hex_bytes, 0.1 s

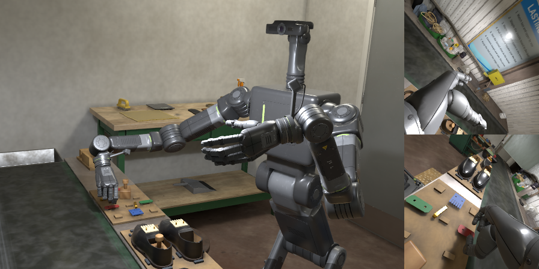R -312 652 1533, 1 100 -1, 45 -1 -89, 16, tips 17 25 106, 18 67 107, 6 44 73, -10 40 65, -21 39 59. L 50 243 1003, -83 12 54, 49 -29 82, 96, tips 15 12 123, 21 -106 124, 4 -106 125, -13 -107 122, -28 -104 102. Base. Camera 688, 1 24 97, 100 -4 0

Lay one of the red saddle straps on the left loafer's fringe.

80380182B800800800D0D800800800800800800800800800800800800800800800800800800800800800000800800800800800800800800800800800800800800800800800800
